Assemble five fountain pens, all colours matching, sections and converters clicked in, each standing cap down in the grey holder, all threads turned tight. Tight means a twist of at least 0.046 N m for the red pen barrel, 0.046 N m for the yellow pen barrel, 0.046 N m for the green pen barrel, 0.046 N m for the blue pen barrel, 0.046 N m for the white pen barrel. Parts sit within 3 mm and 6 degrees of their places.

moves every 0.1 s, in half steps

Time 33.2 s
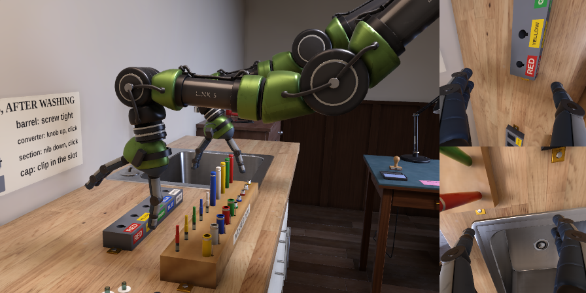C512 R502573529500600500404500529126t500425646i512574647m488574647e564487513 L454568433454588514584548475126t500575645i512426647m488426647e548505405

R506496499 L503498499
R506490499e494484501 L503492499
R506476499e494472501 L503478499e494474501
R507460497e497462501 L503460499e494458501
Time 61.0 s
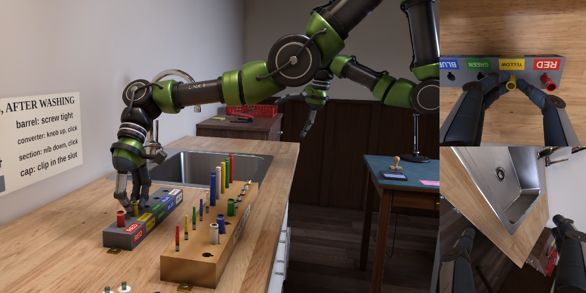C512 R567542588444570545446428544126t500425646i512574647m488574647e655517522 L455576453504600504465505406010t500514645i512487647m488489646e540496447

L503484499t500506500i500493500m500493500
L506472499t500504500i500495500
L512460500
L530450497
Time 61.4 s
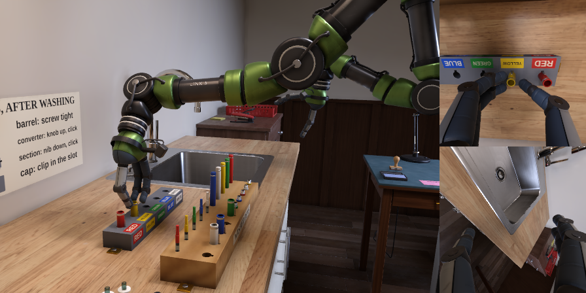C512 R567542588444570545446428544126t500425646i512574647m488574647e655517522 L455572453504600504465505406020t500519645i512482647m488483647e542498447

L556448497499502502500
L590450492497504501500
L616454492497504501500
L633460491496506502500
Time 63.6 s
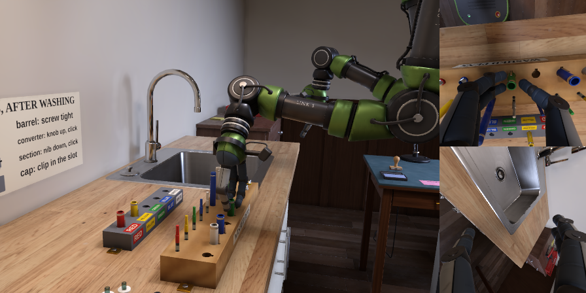C512 R567542588444570545446428544126t500425646i512574647m488574647e654517522 L509572449500600500459500409020t500519645i512482647m488482647e596521434

L503496499
Lm500505500
L504498498t500495500i500505500m500505500
Lt500495500i500505500m500505500
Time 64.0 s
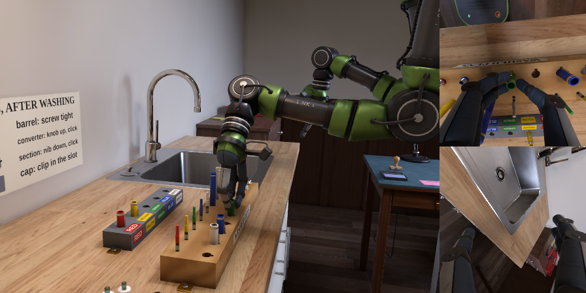C512 R567542588444570545446428544126t500425646i512574647m488574647e654517522 L509572449500600500459500409008t500513646i512487647m488488647e597521434

Lt500495500m500505500
Lt500499500i500501500m500501500
Lt500496498i500503499m500503499
L502494501t500493496i500506497m500505497
L503484499
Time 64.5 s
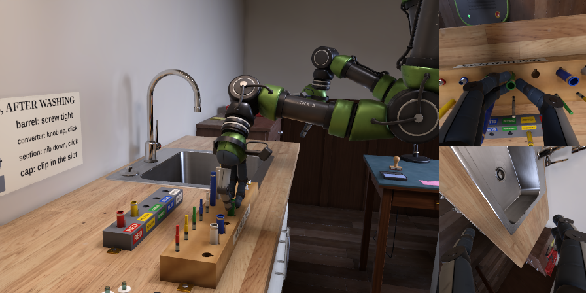C512 R567542588444570545446428544126t500425646i512574647m488574647e654517522 L509572449500600500459500409006t500512645i512488647m488490647e597521434

L503464499m500505498
L500446500i500506498
L496428502501500503500
L487416506502500504500
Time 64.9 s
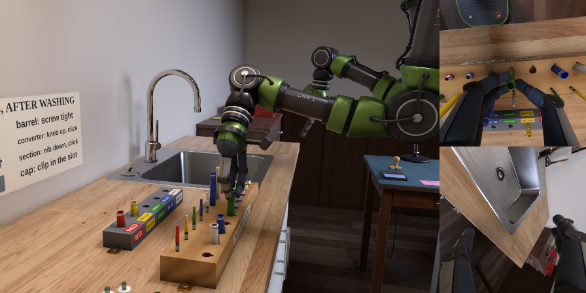C512 R567542588444570545446428544126t500425646i512574647m488574647e654517522 L509565449500600500459500409005t500511645i512489647m488490646e596521434

L475418513504500505500
L461426521505500508500
L442442530506500509500
L424458540509500512500
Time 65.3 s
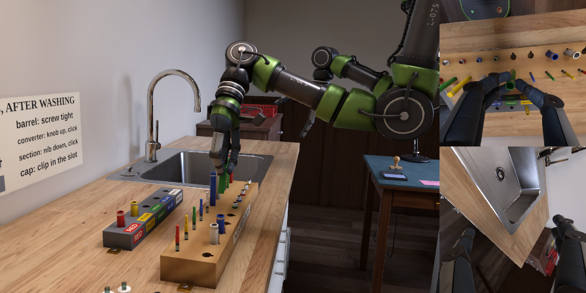C512 R567542588444570545446428544126t500425646i512574647m488574647e654517522 L503553452496600503459501409005t500511645i512489647m488490647e590520437

L404478549510500514500
L392498553511502516500
L387516557511502516500
L387530557511502516500
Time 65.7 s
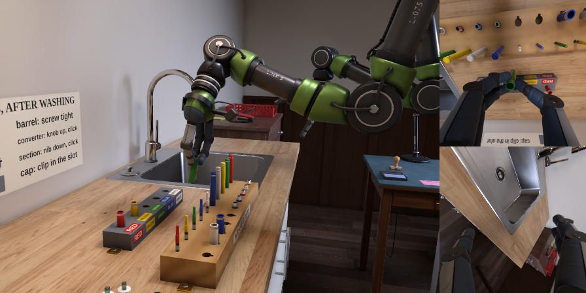C512 R567542588444570545446428544126t500425646i512574647m488574647e654517522 L486551461488599508458503409005t500511645i512489647m488490647e578517442

L394542554511500516500
L404552549510500514500
L426556539509500512500
L450556528506502509500
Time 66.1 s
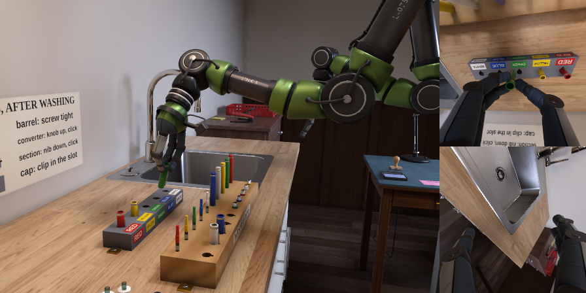C512 R567542588444570545446428544126t500425646i512574647m488574647e655517522 L469559469481597514457505410005t500511645i512489647m488490647e567513446

L473546514
L489534507502500504500
L497518501
hold
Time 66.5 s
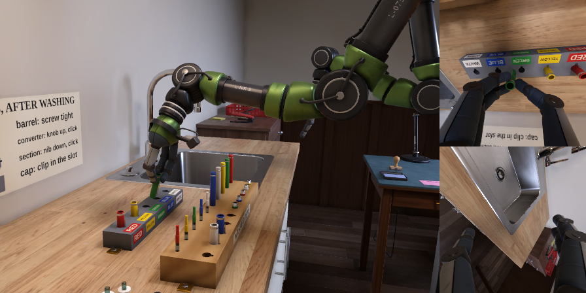C512 R567542588444570545446428544126t500425646i512574647m488574647e655517522 L465565471479596515457505410005t500511645i512489647m488490647e565512447

hold
hold
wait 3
L497498493
L492500486502502501500
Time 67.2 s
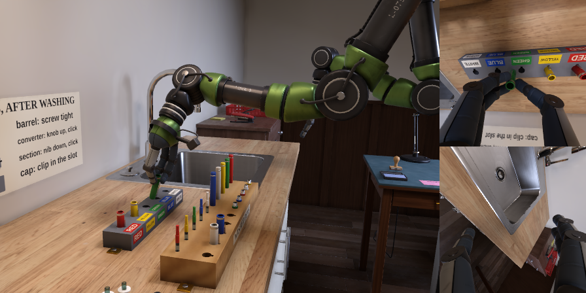C512 R567542588444570545446428544126t500425646i512574647m488574647e655517522 L465566471478596515457505410005t500511645i512489647m488490647e565512447

L485504479503502502500t500495499i500507498m500506498
L482508472504502500500
L484512476
L489512484
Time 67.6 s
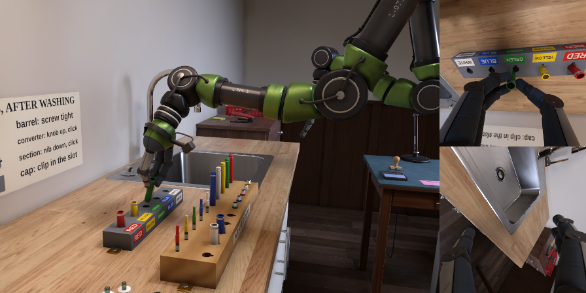C512 R567542588444570545446428544126t500425646i512574647m488574647e655517522 L462567467478596518456507410005t500512646i512490647m488491646e564512445

L495512492502500501500
L500510496
L504508498
L507506497
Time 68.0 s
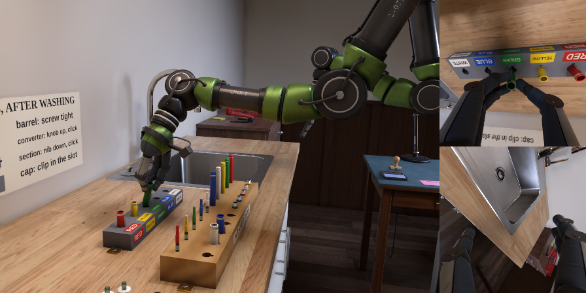C512 R567542588444570545446428544126t500425646i512574647m488574647e655517522 L461569466478596518456507410005t500512646i512490647m488491646e563512445

L507504497
L506504499498500499500
L497502501494500487500
L489502507490500475500
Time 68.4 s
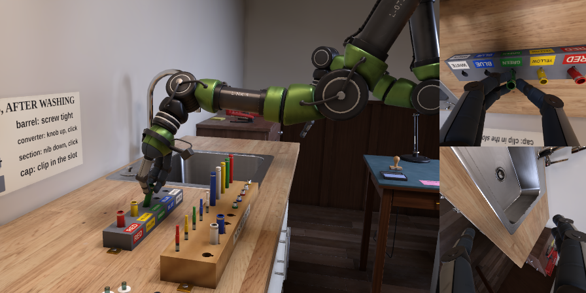C512 R567542588444570545446428544126t500425646i512574647m488574647e655517522 L462570466480596517456507410005t500512646i512490647m488491646e563512445

L479502511484498464500
L476504511482498461500
L480506509485498467500
L490508505490500478500
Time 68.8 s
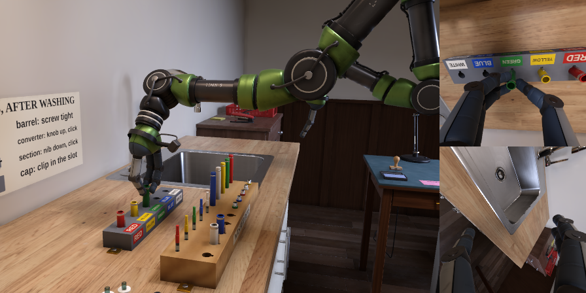C512 R567542588444570545446428544126t500425646i512574647m488574647e655517522 L459571468499600509459508409005t500512646i512490647m488491646e547501451

L498506503495500490500
L503502499498500496500
hold
hold
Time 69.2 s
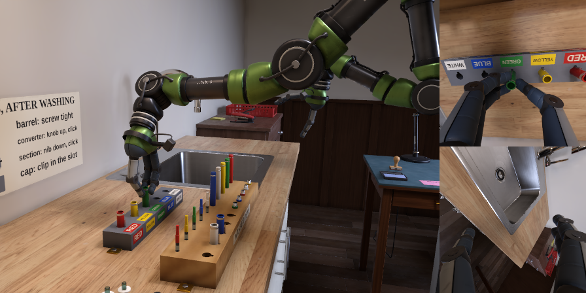C512 R567542588444570545446428544126t500425646i512574647m488574647e655517522 L458572468504600506459507409005t500512646i512490647m488491646e543498452

hold
hold
L502504501
L503510499
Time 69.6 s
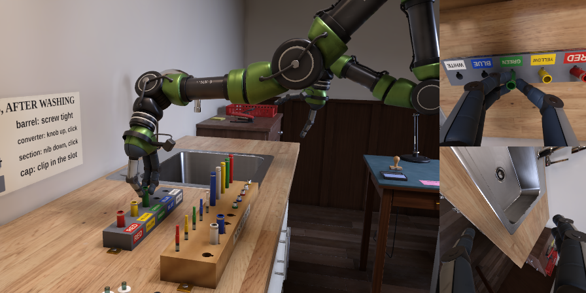C512 R567542588444570545446428544126t500425646i512574647m488574647e655517522 L458572468504600506459507409005t500512646i512490647m488491646e543498453

L503518499t500493497i500506497m500504498
L503520499
L503518499
L503514499
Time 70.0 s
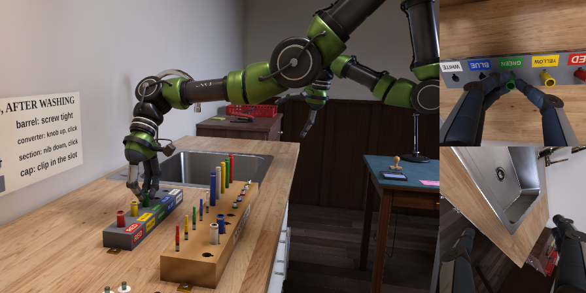C512 R567542588444570545446428544126t500425646i512574647m488574647e655517522 L458576468504600506459507409004t500511645i512490646m488490646e542497453

hold
hold
hold
Lt500496499i500505499m500504499
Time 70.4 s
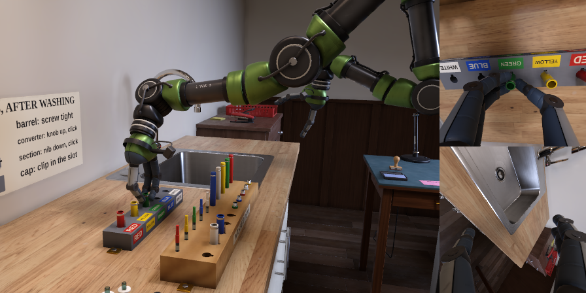C512 R567542588444570545446428544126t500425646i512574647m488574647e655517522 L458576468504600506459507409004t500511645i512489646m488490646e542497453

Lt500499500i500502500m500501500
L501498498t500501500i500499500m500499500
L501496498t500502500i500498500m500498500
L503492499t500503500i500497500m500497500
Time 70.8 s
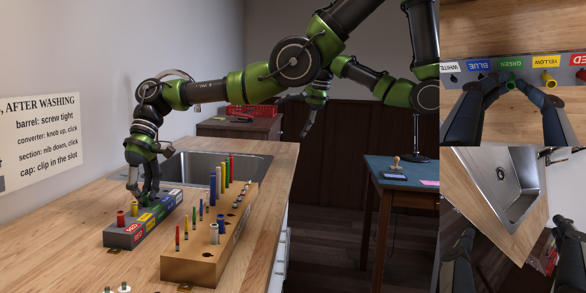C512 R567542588444570545446428544126t500425646i512574647m488574647e655517522 L458576468504600506459507409008t500513645i512487647m488489647e542497453

L503486499t500504500i500496500m500495500
L504472498t500506500i500494500m500493500
L508456495t500504500i500496500m500495500
L517448484
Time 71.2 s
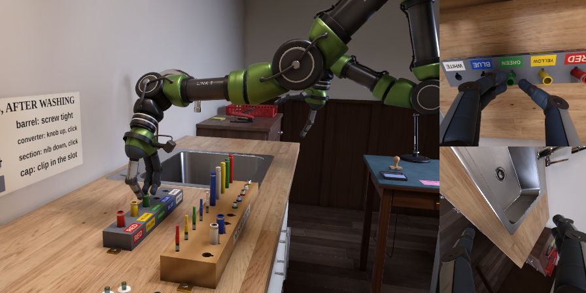C512 R567542588444570545446428544126t500425646i512574647m488574647e655517522 L459572468504600506459507409019t500518646i512483647m488483647e544498452

L531446472499502502500t500501500
L554450451497502501500
L573456432496504502500
L588464418496504502500
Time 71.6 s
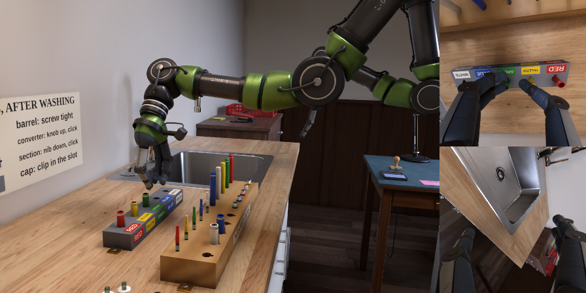C512 R567542588444570545446428544126t500425646i512574647m488574647e655517522 L467564460503600505458506410020t500519646i512482647m488482647e553506448

L595474411496504502500
L600482407496504502500
L600490407494504501500
L600498407494506501500
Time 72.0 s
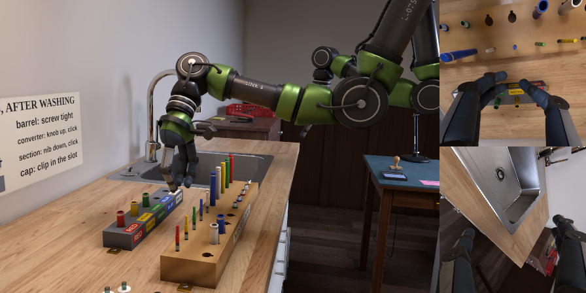C512 R567542588444570545446428544126t500425646i512574647m488574647e655517522 L483561445501600503455503411020t500519646i512482647m488482647e571515440

L599504409
L597512412496504502500
L591520418496504502500
L572528434
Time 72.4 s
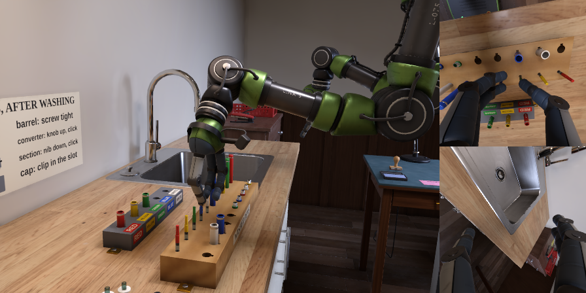C512 R567542588444570545446428544126t500425646i512574647m488574647e654517522 L498563431500600501453501412020t500519646i512482647m488482647e589520434

L553536453
L531540472
L515542488
L505534496
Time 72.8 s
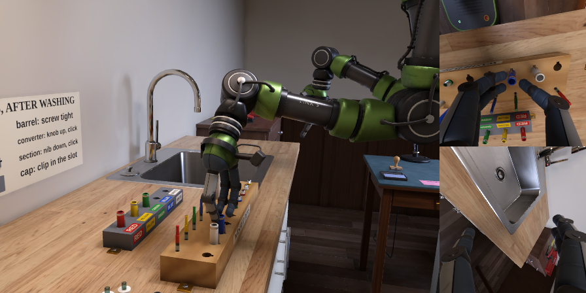C512 R567542588444570545446428544126t500425646i512574647m488574647e654517522 L503570426500600501453501412020t500519646i512482647m488482647e597521433

L501524498
L503514499
L503506499
hold
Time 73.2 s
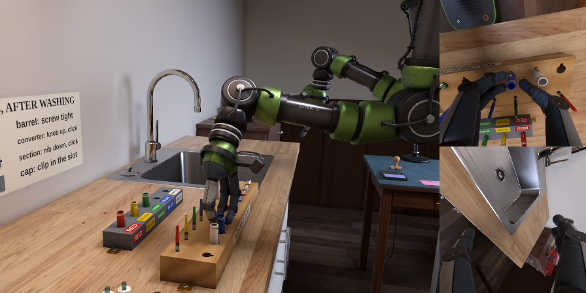C512 R567542588444570545446428544126t500425646i512574647m488574647e654517522 L503572426500600500453500412020t500519646i512482647m488482647e597521433

hold
hold
L503496499t500496500i500505500m500504500
Lt500495500i500506500m500505500
Lt500495500m500505500
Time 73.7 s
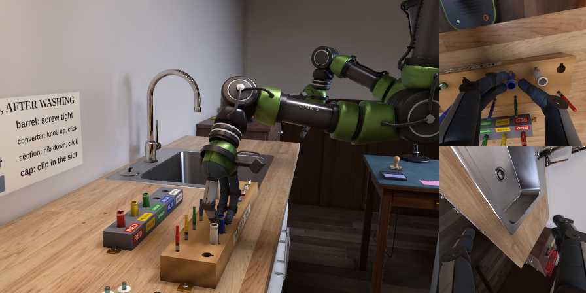C512 R567542588444570545446428544126t500425646i512574647m488574647e654517522 L503572426500600500453500412015t500517646i512485647m488484647e597521433

L503500499t500495500i500506500m500505500
Lt500495500i500506500m500505500
Lt500495500i500506500m500505500
Lt500500499i500501499m500503500
